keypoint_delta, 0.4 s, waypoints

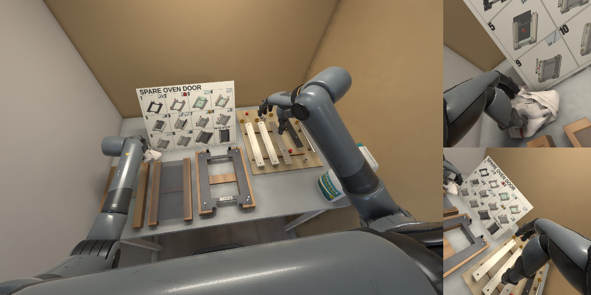R 173 426 410, 0 100 0, -47 0 88, 85, tips 17 -4 123, 28 97 125, 6 97 125, -17 97 121. L -380 679 449, 0 100 0, 22 0 -97, 48, tips 17 -15 123, 26 -79 124, 6 -79 124, -15 -79 121. Base. Camera 674, 0 82 57, 100 0 0

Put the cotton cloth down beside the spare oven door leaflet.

R500500500497500504502500496t500500500i500500500r500500500 L500500500497500513503500487t500494500i500508500m500508500r500508500 B500500500
